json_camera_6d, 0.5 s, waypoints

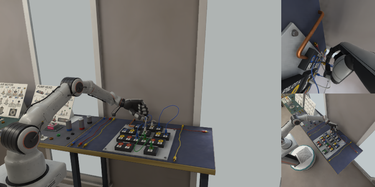R 40 176 1432, 62 54 -57, 73 -13 67, 0, tips 24 52 155, 33 77 158, 9 64 90, -14 61 80, -31 59 73. Base. Camera 1477, -2 -97 -26
{"arm": {"position": [0.040, 0.176, 1.432], "rotation": [-0.286, 0.834, 0.471, 0.729, -0.129, 0.672], "gripper": 0.000, "thumb": [0.024, 0.052, 0.155], "index": [0.033, 0.077, 0.158], "middle": [0.009, 0.064, 0.090], "ring": [-0.014, 0.061, 0.080], "little": [-0.031, 0.059, 0.073]}, "base": [0.000, 0.000, 0.000]}

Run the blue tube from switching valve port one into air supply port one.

{"arm": {"position": [0.042, 0.185, 1.430], "rotation": [-0.281, 0.842, 0.460, 0.721, -0.131, 0.680], "gripper": 0.000, "thumb": [0.027, 0.061, 0.150], "index": [0.027, 0.070, 0.154], "middle": [0.009, 0.064, 0.089], "ring": [-0.014, 0.062, 0.079], "little": [-0.031, 0.060, 0.072]}, "base": [0.000, 0.000, 0.000]}
